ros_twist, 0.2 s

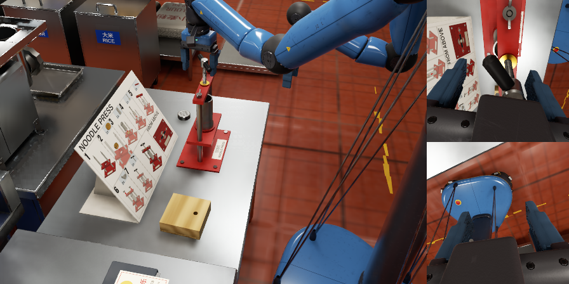R 350 -214 966, 0 0 -100, 0 -100 0, 74. L 598 -22 1044, 0 0 -100, -100 -1 0, 83. Base. Camera 89 1028 1698, 31 -71 -63, -91 -41 1

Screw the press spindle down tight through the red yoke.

right_twist: {linear: {x: 0.000, y: 0.000, z: 0.000}, angular: {x: 0.00, y: 0.00, z: 0.00}}
right_gripper: {position: 0.074}
left_twist: {linear: {x: -0.003, y: 0.000, z: 0.000}, angular: {x: 0.01, y: -0.02, z: 0.05}}
left_gripper: {position: 0.083}
cmd_vel: {linear: {x: 0.000, y: 0.000}, angular: {z: 0.00}}
